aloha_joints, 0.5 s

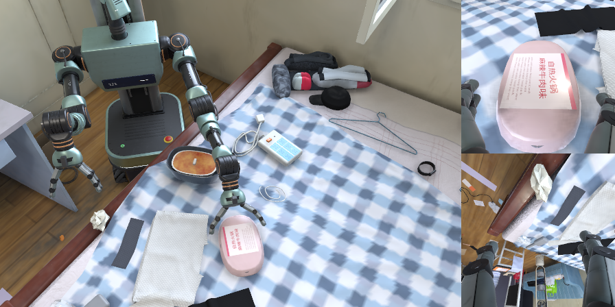R joints 78 -8 60 -6 -109 -86, 737 -169 231, 50 0 -87, 0 100 0, 126, tips 0 -75 146, 12 74 147, -12 74 147. L joints 68 10 29 11 -47 76, 873 347 30, 78 3 -63, -2 -100 -7, 126, tips 0 95 131, 12 -93 134, -12 -94 134. Torso joints 207. Camera 1536 213 1309, -62 10 -78, 18 98 -1
[1.195, 0.169, 0.503, 0.184, -0.813, 1.329, 1.00, 0.000, 0.095, 0.131, 0.012, -0.093, 0.134, -0.012, -0.094, 0.134, 1.363, -0.137, 1.055, -0.097, -1.897, -1.498, 1.00, 0.000, -0.075, 0.146, 0.012, 0.074, 0.147, -0.012, 0.074, 0.147, 0.207]

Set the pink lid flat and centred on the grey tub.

[1.189, 0.167, 0.473, 0.189, -0.776, 1.322, 1.00, 0.000, 0.093, 0.134, 0.012, -0.092, 0.135, -0.012, -0.091, 0.135, 1.362, -0.137, 1.055, -0.097, -1.897, -1.498, 1.00, 0.000, -0.075, 0.146, 0.012, 0.074, 0.147, -0.012, 0.074, 0.147, 0.207]
